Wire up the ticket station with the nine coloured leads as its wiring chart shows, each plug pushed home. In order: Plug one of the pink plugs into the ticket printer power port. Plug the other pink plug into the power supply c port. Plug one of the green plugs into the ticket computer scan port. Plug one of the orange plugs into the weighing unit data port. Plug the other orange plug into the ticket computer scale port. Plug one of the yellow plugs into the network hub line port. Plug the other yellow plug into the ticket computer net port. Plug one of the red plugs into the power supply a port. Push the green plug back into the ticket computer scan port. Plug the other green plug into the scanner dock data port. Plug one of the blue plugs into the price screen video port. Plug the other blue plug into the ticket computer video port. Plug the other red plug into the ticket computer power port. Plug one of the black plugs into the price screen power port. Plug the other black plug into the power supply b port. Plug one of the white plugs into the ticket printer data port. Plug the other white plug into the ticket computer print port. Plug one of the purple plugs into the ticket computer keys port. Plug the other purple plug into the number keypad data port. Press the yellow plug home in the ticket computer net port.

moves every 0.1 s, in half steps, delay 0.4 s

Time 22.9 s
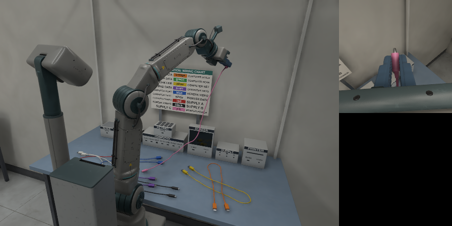C519 R573525489574545550556500417012e471551416

R539634505488482515500
R538634503487484513500
R538634503487484513500
R537634502487482513500
R540634502487482513500
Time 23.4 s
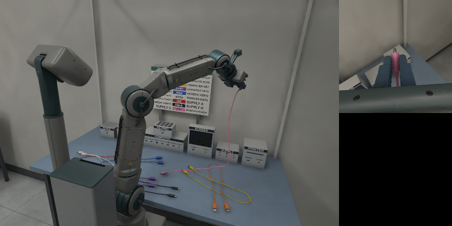C519 R589552487564554555565500424012e475551421

R540632502486482512500
R538632503486482512500
R540632502486482512500
R542632501487482509500
R543630503487482509500
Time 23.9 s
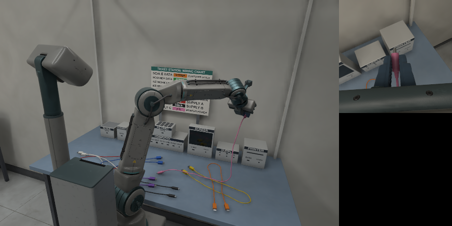C519 R599587488548567556576500435012e485554430

R549626506487482509500
R557624510488482508500e590566541
R564620513491482504500e594576536
R569614517492482503500e595586528
R568604520494484502500e590592520
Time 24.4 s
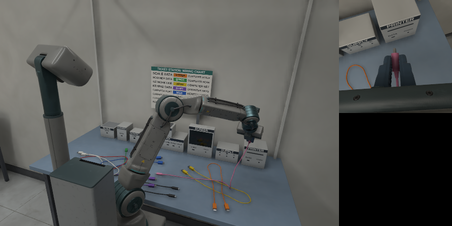C519 R610622489532578554586500448012e503563440

R561596524496486501500e580592516
R548580528498490501500
R534564530500494500500
R519544526
R510528519
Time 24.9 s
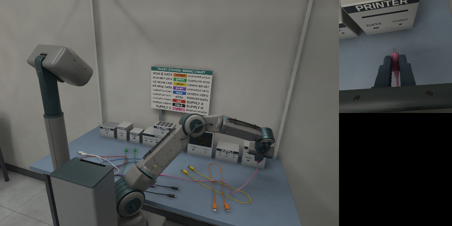C519 R627652493521583552593500463012e528584448

R505514511
hold
hold
hold
hold
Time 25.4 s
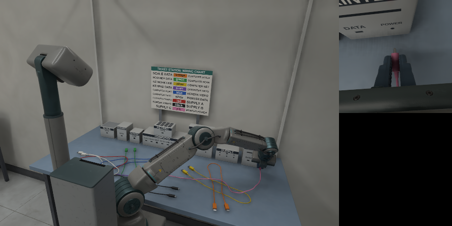C519 R634665499518583552594500466012e539599451

hold
R504500514
R510500529500498500500
R511502538
R512502536
R510500529
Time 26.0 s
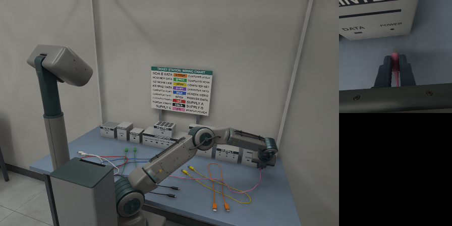C519 R634665500518583552594500466012e539600451

R509500525
R507500522
R509500525
R508500523
hold
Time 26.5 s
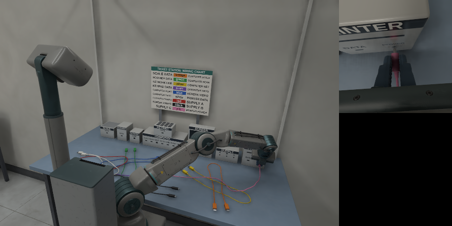C519 R637666508518583552594500467012e542608453

R504500514
hold
hold
hold
hold
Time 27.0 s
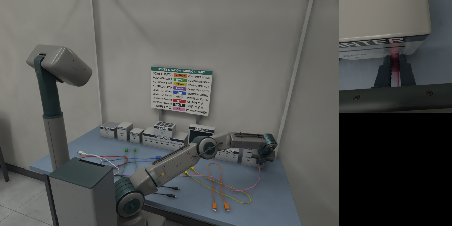C519 R638666510517584551594501467012e544612454

R503500512
R503498505
R501498497
R501498494
hold
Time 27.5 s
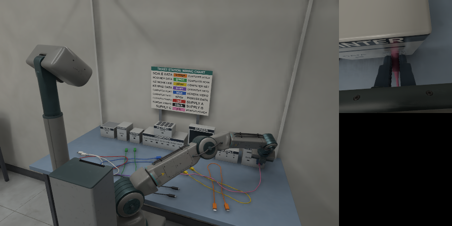C519 R638666510517584551594501467012e544612454

hold
R501498497
hold
R501498497500502500510
hold
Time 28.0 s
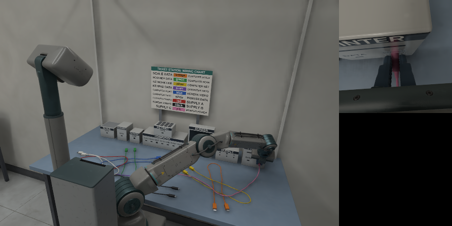C519 R638666510518583552594500467012e543610454

R501498497
hold
R493488493500498500500
R480464480500494500500
R449450469500484500500
R408456470500468500500e444402492
R374472480498454501505
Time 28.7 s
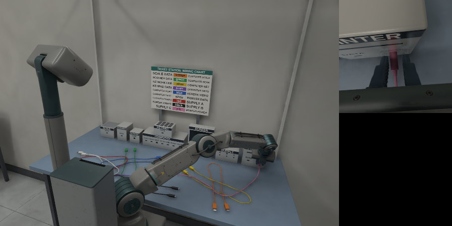C519 R638665509518583552594500466022e543610453

R359486490498446501500
R356496492497444502500
R354500493497444502500
R354500493497442502500
R356500492498442501500
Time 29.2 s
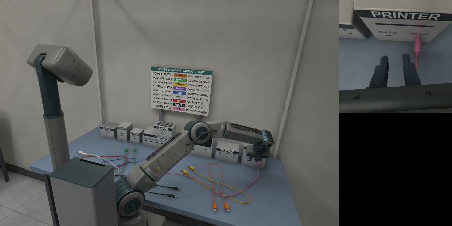C519 R621656503508583555599500486023e532590451

R356500492497442499500
R355500491497442499500e441458494
R356498490496442501500
R357500491497442502500
R359498490498442501500
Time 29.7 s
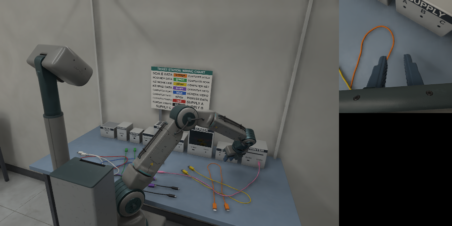C519 R584656501481584550593500536027e517574446

R360500487497442499500
R360498487497442499500
R360498487497442499500
R367500487500446500500
R375504489500448500500
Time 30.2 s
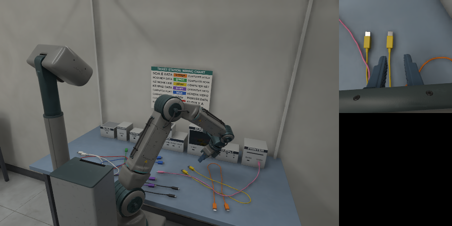C519 R547656498460585534564500577027e502563443

R398514491499456498500
R423528493499466498500
R452536496498480501500
R477536498
R493526500500498500500
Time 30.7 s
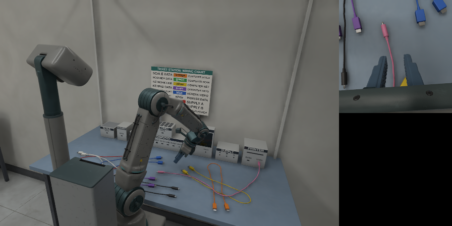C519 R512656495451586511520500598027e488557438

hold
hold
hold
R491516501
R481532500500502500500
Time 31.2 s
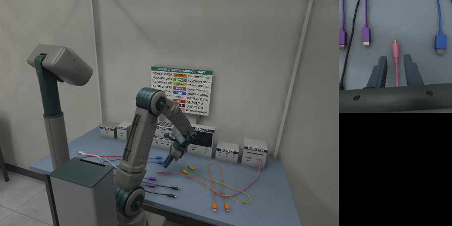C519 R500664494450587501503500600027e486557441

R475540502500504500500
R477538501
R483532499
R488524501
R493514500
